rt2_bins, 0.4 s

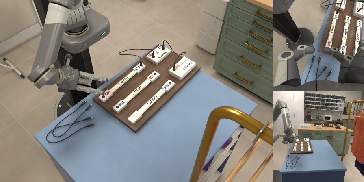R 364 -200 1026, -14 66 -73, 95 29 8, 21, tips 0 -23 158, 30 124 157, 0 21 160, -30 123 159. Base. Camera 1172 -621 1988, -46 43 -77, 72 70 -3

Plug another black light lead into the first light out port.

0 160 75 95 115 121 44 220 128 128 128 128 128 128 128 128 128 128 128 128 128 128 128
